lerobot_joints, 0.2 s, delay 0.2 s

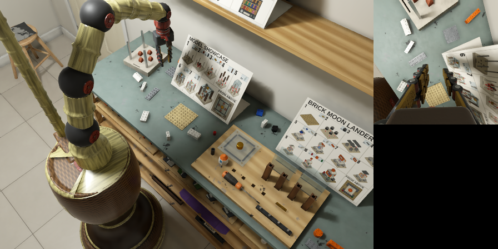R joints -23 15 22 87 1 55 -55, 579 235 213, 0 1 -100, 97 -22 -1, 35. Torso joints 212. Base. Camera -52 -788 1298, 35 47 -81, 79 -61 -1
{"j1.pos": -22.7, "j2.pos": 15.3, "j3.pos": 21.6, "j4.pos": 87.5, "j5.pos": 0.9, "j6.pos": 55.3, "j7.pos": -54.8, "grip.pos": 26, "t1.pos": 212.2, "forward.pos": 0.0, "left.pos": 0.0, "turn_left.pos": 0.0}

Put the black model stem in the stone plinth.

{"j1.pos": -11.8, "j2.pos": 8.8, "j3.pos": 24.5, "j4.pos": 95.5, "j5.pos": 0.2, "j6.pos": 51.3, "j7.pos": -84.0, "grip.pos": 26, "t1.pos": 212.2, "forward.pos": -0.1, "left.pos": 0.0, "turn_left.pos": 0.0}
